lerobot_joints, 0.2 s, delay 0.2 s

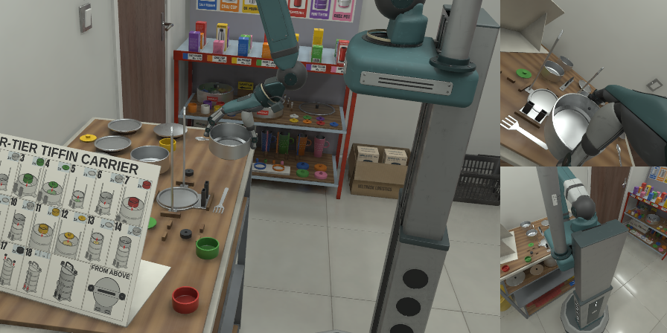R joints -5 61 140 -67 3, 426 48 1063, 15 5 -99, 99 4 15, 96, tips 15 -17 119, 22 110 121, 4 103 126. Torso joints 980. Base. Camera 98 1281 1620, 19 -87 -45, -97 -24 6
{"j1.pos": -4.9, "j2.pos": 61.2, "j3.pos": 139.7, "j4.pos": -66.8, "j5.pos": 3.3, "grip.pos": 100, "thumb_x.pos": 15.1, "thumb_y.pos": -17.4, "thumb_z.pos": 119.4, "index_x.pos": 21.7, "index_y.pos": 109.6, "index_z.pos": 121.2, "middle_x.pos": 4.2, "middle_y.pos": 102.8, "middle_z.pos": 126.0, "t1.pos": 980.3, "forward.pos": 0.0, "left.pos": 0.0, "turn_left.pos": 0.0}

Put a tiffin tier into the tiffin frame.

{"j1.pos": -13.8, "j2.pos": 65.2, "j3.pos": 126.6, "j4.pos": -57.8, "j5.pos": 8.2, "grip.pos": 97, "thumb_x.pos": 13.7, "thumb_y.pos": -14.0, "thumb_z.pos": 120.5, "index_x.pos": 21.2, "index_y.pos": 102.4, "index_z.pos": 123.9, "middle_x.pos": 4.1, "middle_y.pos": 94.6, "middle_z.pos": 126.1, "t1.pos": 980.3, "forward.pos": 0.0, "left.pos": 0.0, "turn_left.pos": 0.0}
